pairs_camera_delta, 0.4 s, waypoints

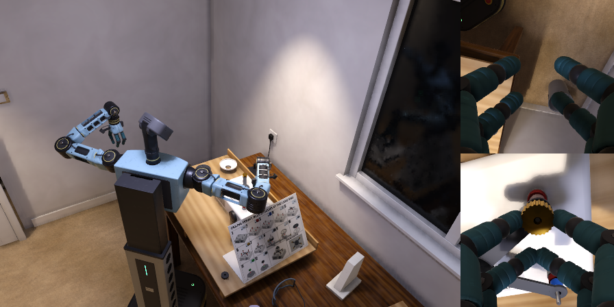R 164 227 1994, -2 80 60, 30 58 -76, 21, tips 18 -18 131, 19 19 131, -19 5 126, -19 -6 126. L -646 -65 2068, -3 80 60, -70 -44 56, 28, tips 19 22 131, 19 -22 131, -19 -21 131, -19 21 131. Base. Camera 1607, 3 -80 -60

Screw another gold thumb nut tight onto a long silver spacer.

R: position x=+0 y=-1 z=+2 rotation rx=+0.0 ry=+4.1 rz=+3.1 grip=-15 thumb thumb_x=+0 thumb_y=+13 thumb_z=-5 index index_x=-1 index_y=-22 index_z=-10 middle middle_x=+0 middle_y=-9 middle_z=-5 ring ring_x=+0 ring_y=+10 ring_z=-5 | L: position x=+0 y=+0 z=+0 rotation rx=-0.3 ry=+0.0 rz=+0.0 grip=+1 thumb thumb_x=+0 thumb_y=+0 thumb_z=+0 index index_x=+0 index_y=-1 index_z=+0 middle middle_x=+0 middle_y=+0 middle_z=+0 ring ring_x=+0 ring_y=-1 ring_z=-1 | base forward=+0 left=+0 turn_left=+0.0
